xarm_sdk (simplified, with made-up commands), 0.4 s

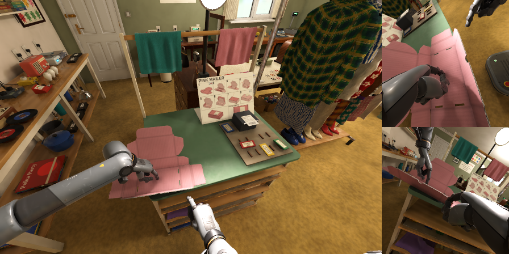R 299 -37 822, 33 22 -92, 93 5 35, 0, tips 35 77 95, 30 110 120, 6 40 65, -13 38 60. L 459 179 832, -14 27 -95, -42 85 31, 0, tips 35 -77 94, 30 -113 120, 6 -40 65, -13 -38 60. Base. Head -6 43. Camera 130 -10 1455, 73 -7 -68, -10 -100 0
right.set_servo_cartesian([298.9, -37.1, 822.3, 159.0, -10.9, 97.3])
right.set_gripper_position(0)
right.move_thumb(35.4, 76.8, 94.6)
right.move_index(29.5, 110.1, 120.3)
right.move_middle(5.6, 40.2, 64.8)
right.move_ring(-13.0, 37.6, 59.7)
left.set_servo_cartesian([459.3, 179.1, 832.4, 162.1, -0.1, -153.6])
left.set_gripper_position(0)
left.move_thumb(35.3, -77.2, 94.5)
left.move_index(29.8, -112.6, 120.0)
left.move_middle(5.6, -40.1, 64.8)
left.move_ring(-13.0, -37.6, 59.8)
base.move(0.0, 0.0, 0.0)
head.move(-5.7, 43.0)

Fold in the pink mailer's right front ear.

right.set_servo_cartesian([351.4, -42.4, 816.7, 164.7, -12.8, 95.2])
right.move_thumb(35.3, 76.9, 94.5)
right.move_index(29.3, 110.5, 120.2)
right.move_middle(5.6, 39.8, 64.8)
right.move_ring(-13.0, 37.6, 59.8)
left.set_servo_cartesian([454.0, 186.8, 819.1, 158.2, -0.4, -153.9])
left.move_thumb(35.4, -77.2, 94.5)
left.move_index(27.8, -93.5, 124.9)
left.move_middle(5.6, -39.7, 64.8)
left.move_ring(-12.8, -37.6, 59.7)
base.move(0.1, 0.0, 0.0)
head.move(-5.5, 43.0)
